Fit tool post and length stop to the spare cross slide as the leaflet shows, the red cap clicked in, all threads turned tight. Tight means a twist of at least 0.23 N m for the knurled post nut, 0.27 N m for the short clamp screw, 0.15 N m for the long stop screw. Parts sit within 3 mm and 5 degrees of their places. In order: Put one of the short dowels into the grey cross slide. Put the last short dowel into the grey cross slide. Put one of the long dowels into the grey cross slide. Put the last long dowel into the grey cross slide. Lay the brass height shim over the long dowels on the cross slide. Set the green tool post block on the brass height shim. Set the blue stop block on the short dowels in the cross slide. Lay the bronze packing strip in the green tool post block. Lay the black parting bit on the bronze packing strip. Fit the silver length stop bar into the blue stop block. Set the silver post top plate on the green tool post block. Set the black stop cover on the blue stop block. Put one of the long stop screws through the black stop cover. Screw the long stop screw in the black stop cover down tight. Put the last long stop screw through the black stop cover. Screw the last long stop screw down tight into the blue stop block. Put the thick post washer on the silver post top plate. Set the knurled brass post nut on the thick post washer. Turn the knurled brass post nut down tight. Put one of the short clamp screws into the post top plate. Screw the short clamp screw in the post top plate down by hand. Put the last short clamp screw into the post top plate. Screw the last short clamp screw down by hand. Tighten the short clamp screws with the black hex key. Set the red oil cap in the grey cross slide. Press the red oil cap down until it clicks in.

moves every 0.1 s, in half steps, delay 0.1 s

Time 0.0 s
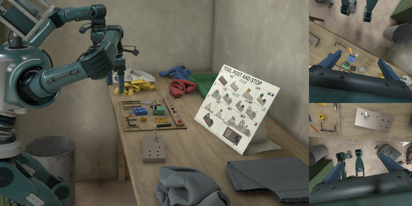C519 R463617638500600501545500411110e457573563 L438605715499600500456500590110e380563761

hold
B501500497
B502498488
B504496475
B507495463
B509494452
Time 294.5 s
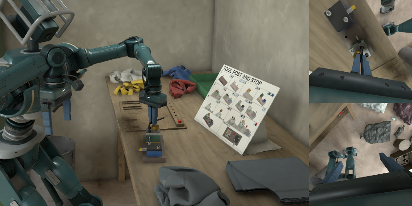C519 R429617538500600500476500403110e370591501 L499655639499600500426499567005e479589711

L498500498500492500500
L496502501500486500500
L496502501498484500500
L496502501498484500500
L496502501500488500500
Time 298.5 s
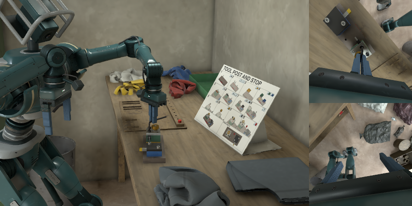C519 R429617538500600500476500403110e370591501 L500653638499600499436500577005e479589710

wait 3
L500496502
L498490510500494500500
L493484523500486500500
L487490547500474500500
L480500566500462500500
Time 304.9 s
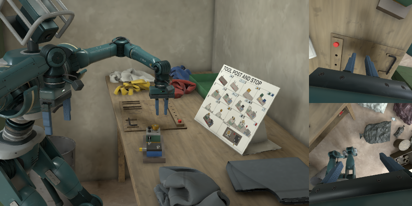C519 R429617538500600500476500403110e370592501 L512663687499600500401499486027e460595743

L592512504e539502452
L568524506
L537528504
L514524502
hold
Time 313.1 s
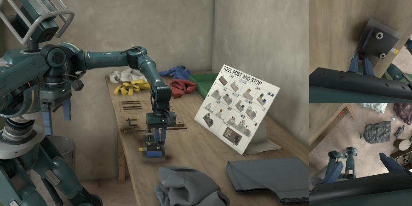C519 R429617538500600500476500403110e370591501 L506671622496599510402498481014e483596685

hold
hold
hold
L500506500
L500510500
L502512498
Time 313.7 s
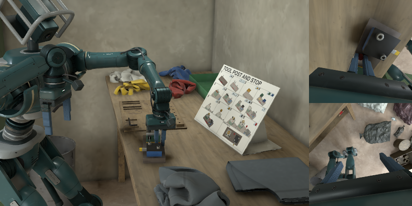C519 R429617538500600500476500403110e370591501 L506672622496599510402498481014e483597684

L502514498
L502518498
L500522498
L500522498
hold
hold
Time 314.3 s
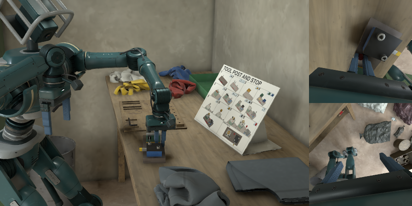C519 R429616538501600500476500403110e370591501 L506673622496599510402498481014e483597684

L500516498
L500510498
L500502498
L500498498
hold
L502498498
hold
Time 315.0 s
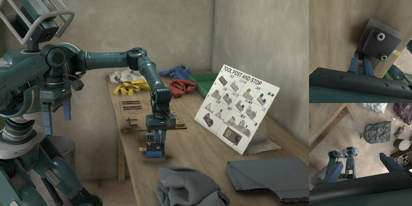C519 R429616538500600500476500403110e370591501 L506672622496599510402498481014e483597684

hold
L500498498500500500510
hold
hold
hold
L500494500
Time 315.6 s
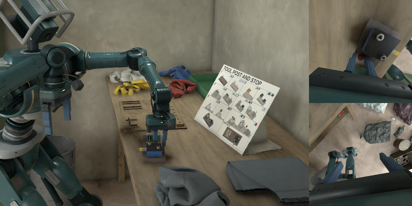C519 R429616538500600500476500403110e370591501 L506672622496599510402498481024e483597684

L500484500
L498470502
L493460505e497470509
L483446511
L468428519
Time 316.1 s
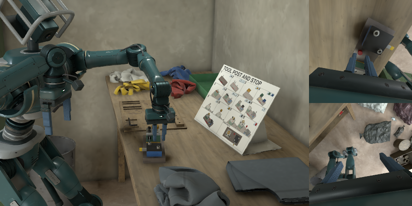C519 R429617538500600500476500403110e370591501 L505665622496599510402498481024e483593685

L460416526
L454410531
L458422529500500500500
L465440524
L476464516
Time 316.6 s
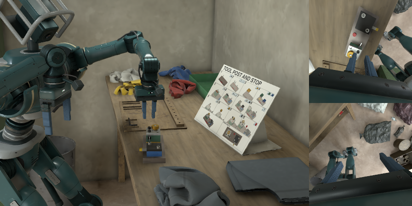C519 R429617538500600500476500403110e370591501 L494643630497599510402499481024e480581696

L485490508
L492504503
hold
hold
hold
hold
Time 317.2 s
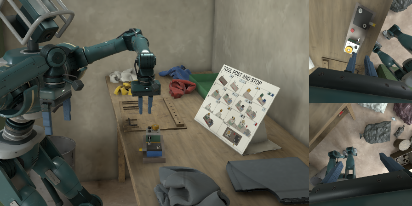C519 R429617538500600500476500403110e370591501 L491641631496599510402498481024e479579699

L508512497498500500483
L515526492
L526544484496500499500
L535558478493500497500
L542570473491500497500
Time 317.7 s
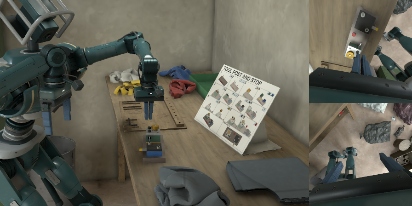C519 R429617538500600500476500403110e370591501 L496648629497600508402498481005e480582698

L546574471490500498500
L541572476491500497500e509536476
L532562481493500497500
L519544489
L509530495498500498500
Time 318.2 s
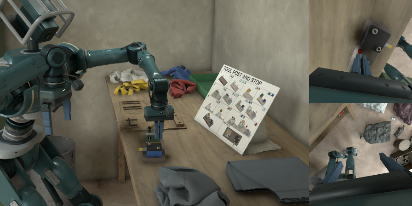C519 R429617538500600500476500403110e370591501 L505666622498600501402498481005e483592692

L504514497
hold
hold
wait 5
L502500502
hold
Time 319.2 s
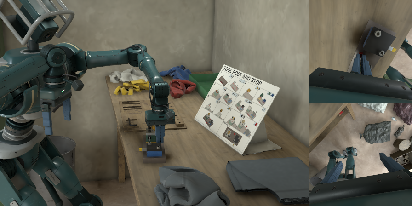C519 R429617538500600500476500403110e370591501 L506669622499600500402499481005e483595691

L500500500
hold
L498502498
L498508498
L497512496
L500510498
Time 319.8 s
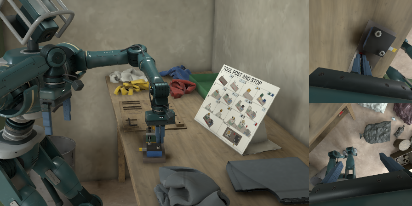C519 R429617538500600500476500403110e370591501 L506669622499600500402499481005e483595691

L502506500
hold
L500504500
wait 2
L500510500
L500514500
L500520500
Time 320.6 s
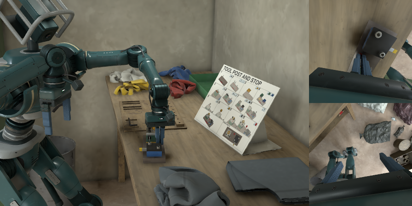C519 R429616538500600500476500403110e370591501 L506670622499600500402499481005e483596690

L500526500
L500530502
L500534502
L500534502
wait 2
L500524502
L500512502
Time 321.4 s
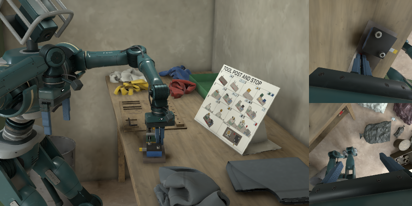C519 R429616538501600500476500403110e370591501 L506671622499600500402499481005e483596690

L500502502
L500492500
L500478500
L500468500
L500476500
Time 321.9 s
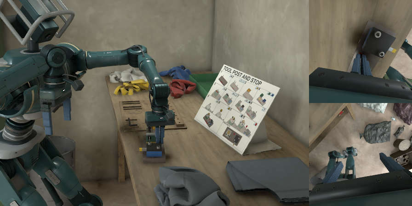C519 R429617538500600500476500403110e370591501 L506669622499600500402499481005e483595691

hold
hold
hold
L496482503500500500521
L491458507
